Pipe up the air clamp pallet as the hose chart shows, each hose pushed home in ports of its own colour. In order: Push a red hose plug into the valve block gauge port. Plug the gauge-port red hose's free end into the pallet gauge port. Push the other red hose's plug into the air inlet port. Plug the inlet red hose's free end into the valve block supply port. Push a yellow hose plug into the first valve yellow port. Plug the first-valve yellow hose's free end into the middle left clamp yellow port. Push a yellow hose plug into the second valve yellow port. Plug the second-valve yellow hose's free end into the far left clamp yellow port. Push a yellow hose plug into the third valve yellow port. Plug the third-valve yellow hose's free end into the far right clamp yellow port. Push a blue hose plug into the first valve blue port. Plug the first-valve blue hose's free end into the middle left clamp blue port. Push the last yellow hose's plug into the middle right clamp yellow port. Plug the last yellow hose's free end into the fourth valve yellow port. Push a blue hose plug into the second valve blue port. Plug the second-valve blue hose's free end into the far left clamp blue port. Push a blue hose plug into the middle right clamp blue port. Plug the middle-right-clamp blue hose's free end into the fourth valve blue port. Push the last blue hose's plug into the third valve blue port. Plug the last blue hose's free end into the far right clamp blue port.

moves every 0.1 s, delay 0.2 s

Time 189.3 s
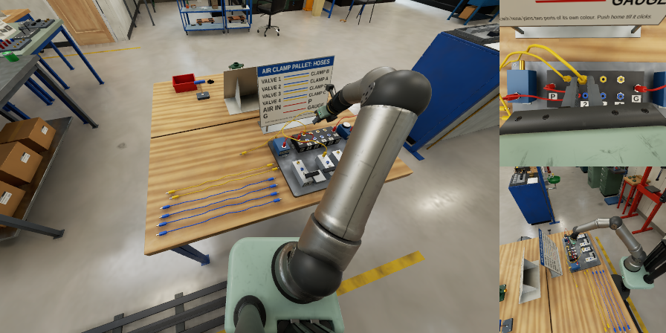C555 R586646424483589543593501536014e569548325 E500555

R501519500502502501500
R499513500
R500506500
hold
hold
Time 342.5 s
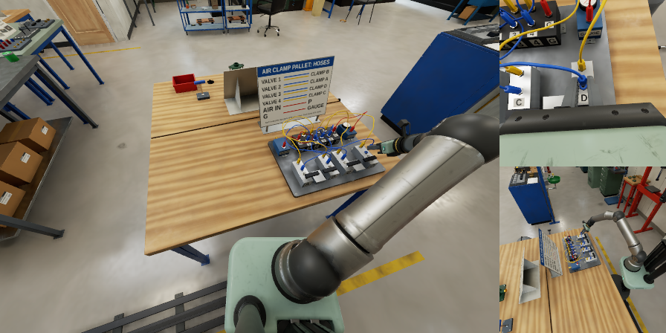C555 R650656392481577561596500530014e602559309 E500555

hold
hold
hold
hold
R500501499
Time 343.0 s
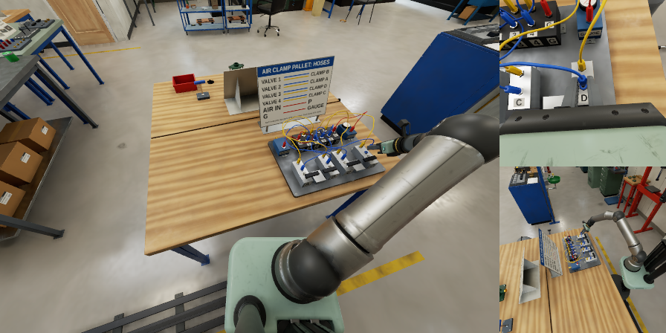C555 R650656392481577561596500530014e602559309 E500555

R500503498
R500505498
R500505499
R499505500
R499506500
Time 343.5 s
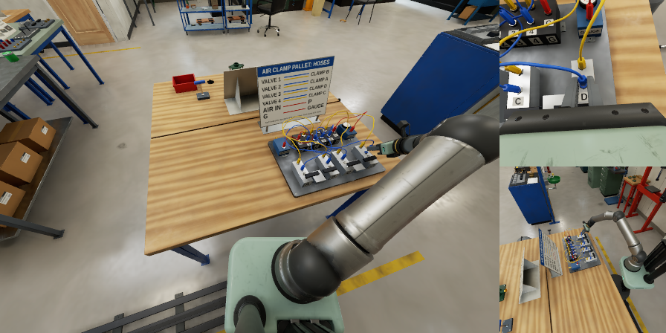C555 R650657391481577561596500529014e603560309 E500555

R500506500
R500505500
R500507500
R500508500
R500509500
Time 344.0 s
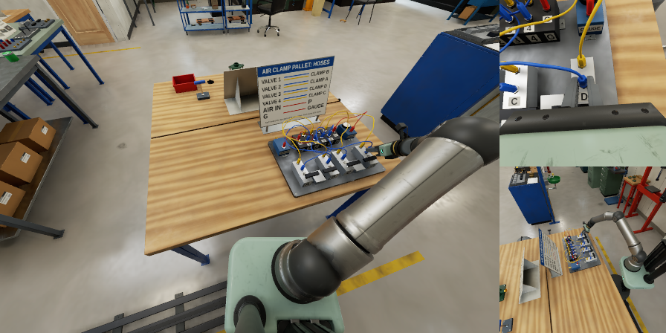C555 R650660391481577561596500530014e604561309 E500555

R500509500
R500511500
R500513500
R500514500498500500500
R500514500
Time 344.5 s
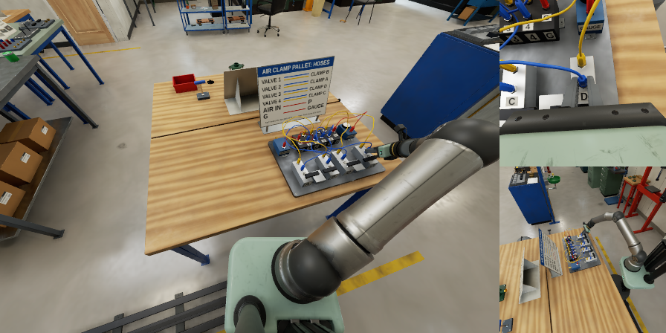C555 R650661391481576562595499530014e605562310 E500555

R500515500
R501501501499500500500
R500501500
hold
hold
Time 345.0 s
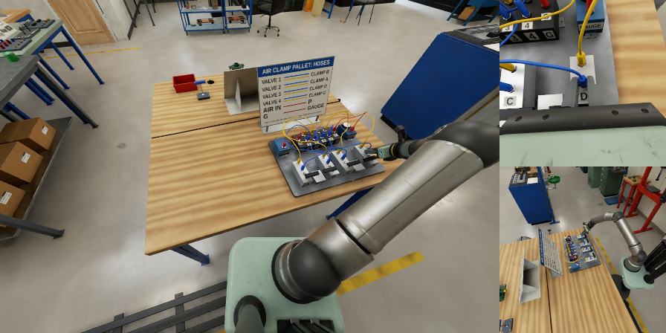C555 R650662391481576562595500530014e606563309 E500555

hold
hold
R500501500499500500510
R500501500498500500500
hold
hold
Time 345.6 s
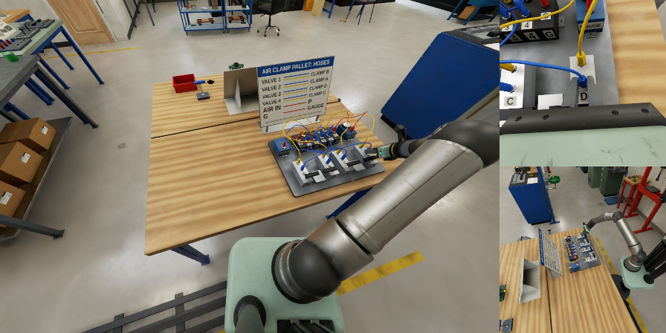C555 R650662391481577561595500530014e605562309 E500555

R500500499
R501495497
R502489494
R503482491
R503475489
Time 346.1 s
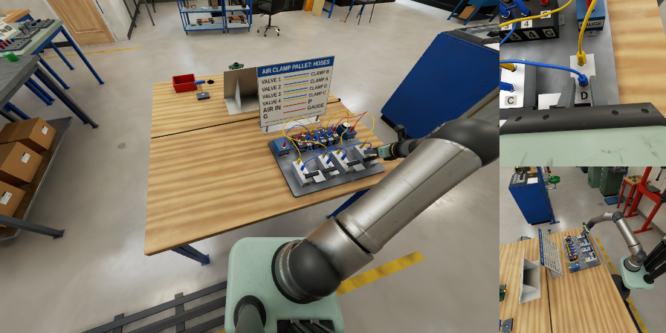C555 R650662390481578560595500530024e604562309 E500555

R503467490
R502460492500500500504
R498456493
R494455493499500500512
R486458492498500499500
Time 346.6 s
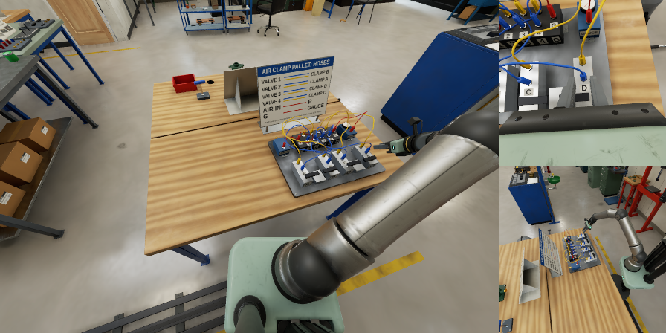C555 R651646386481577560596500530028e600553304 E500555

R477463490497500499520
R467470485497500499500
R460476481496499499522
R455480479495499499500
R453482478494500499518
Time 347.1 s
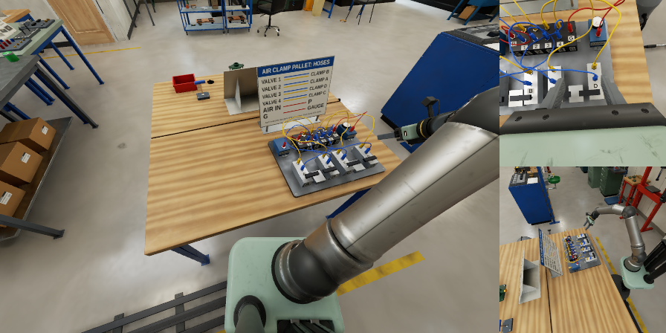C555 R641624380483580558596499529060e586538297 E500555

R456484479495500499500
R461485481495500499510
R469488485496500499500
R476491489497499500500
R486496494498499500500
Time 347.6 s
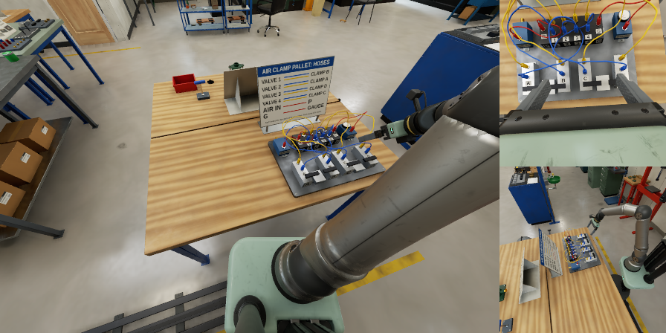C555 R617614368485585550596500529110e565525285 E500555

hold
hold
R500500500
hold
hold
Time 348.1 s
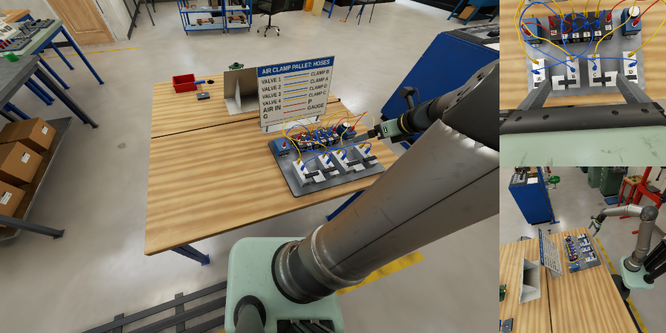C555 R611612365486587548595500530110e559523281 E500555

hold
hold
hold
hold
hold
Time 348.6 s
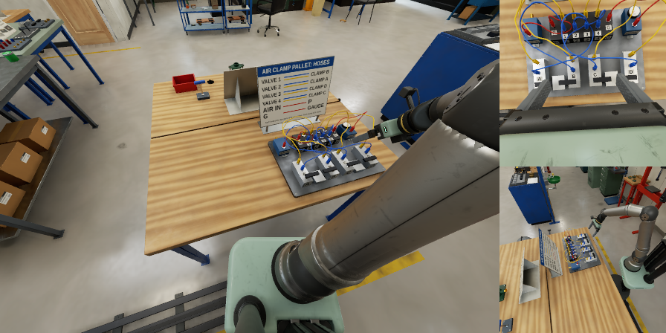C555 R611612365485587548595500530110e559523281 E500555

hold
hold
hold
hold
hold
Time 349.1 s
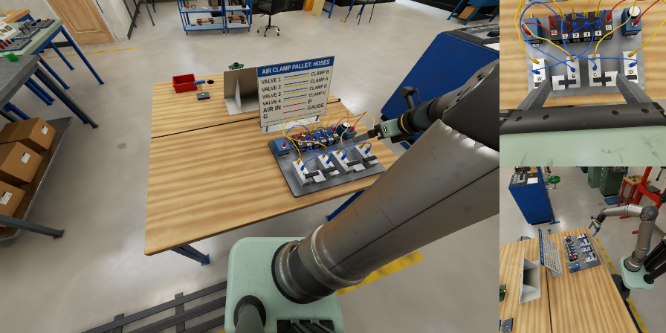C555 R611612365485587548595500530110e559523281 E500555

done
